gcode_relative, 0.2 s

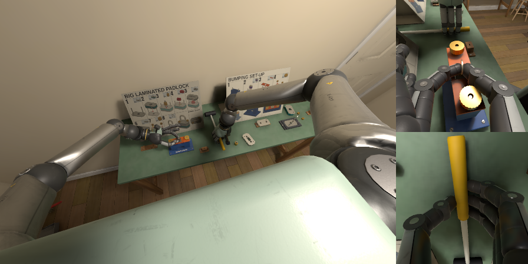R 463 -265 868, 5 1 -100, 3 100 1, 13, tips 0 -16 145, 23 15 146, 0 15 146, -23 15 146. L 485 -6 954, -25 -90 -35, -96 27 -3, 0, tips 0 7 144, 23 -78 145, 0 -6 146, -23 -78 146. Base. Head -16 58. Camera 120 -20 1599, 50 -15 -85, -28 -96 0

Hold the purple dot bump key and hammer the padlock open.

T1 G91 G1 X0.0 Y0.0 Z0.0 A0.0 B0.0 C0.0 S0.0
T1 M100 (thumb) 0.0 1.5 -0.6
T1 M100 (index) 0.0 -1.1 -0.4
T1 M100 (middle) 0.0 -1.2 -0.5
T1 M100 (ring) 0.0 -1.5 -0.7
